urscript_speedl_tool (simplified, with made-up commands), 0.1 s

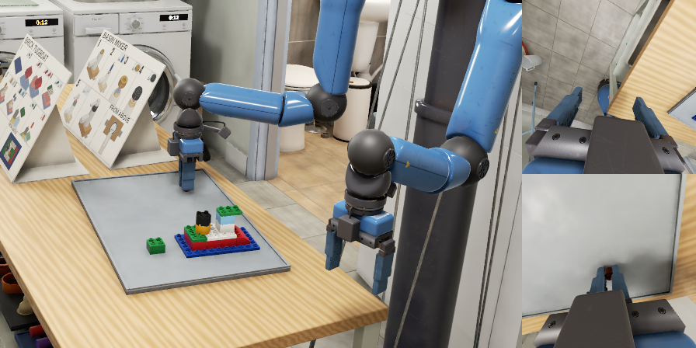R -127 778 1827, 0 100 0, -35 0 94, 14. L 209 678 1244, 0 100 0, -70 0 72, 94. Base. Camera 808, 3 38 93, 100 -7 0

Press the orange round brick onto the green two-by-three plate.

right: speedl(in_tool([0.001, 0.000, -0.074, 0.00, 0.00, 0.00]), a=5)
right: rq_move(255)
left: speedl(in_tool([0.000, 0.000, 0.000, 0.00, 0.00, 0.00]), a=5)
left: rq_move(0)
set_base([0.000, 0.000, 0.00])
